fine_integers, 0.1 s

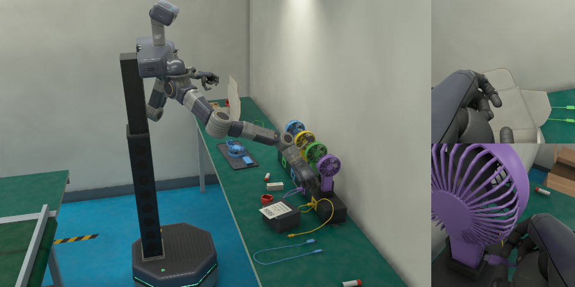R 599 -586 123, 41 -3 -91, 5 -100 6, 2, tips 17 34 106, 19 57 108, 6 45 62, -10 43 55, -22 42 51. L 351 348 306, 44 -16 -88, -86 -34 -37, 17, tips 17 -25 106, 17 -70 108, 6 -44 74, -10 -40 66, -22 -39 59. Base. Camera -78 -1961 1051, 16 89 -43, 98 -20 -4
59872,-58648,12315,30239,968,6449,214,1741,3370,10632,1928,5668,10831,607,4499,6248,-984,4341,5540,-2185,4165,5073,35139,34846,30551,-23698,17152,-7030,1694,1657,-2461,10619,1686,-6957,10807,641,-4352,7421,-1029,-4038,6596,-2169,-3945,5915,0,0,0

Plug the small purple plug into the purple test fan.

59673,-58653,12298,30242,967,6436,0,1730,3734,10367,1947,4925,10408,609,4422,6315,-994,4362,5504,-2134,4140,5103,35166,34855,30528,-23692,17153,-7041,1730,1634,-2430,10642,1677,-7000,10818,642,-4353,7431,-1034,-4032,6530,-2146,-3946,5916,-10,-2,-2
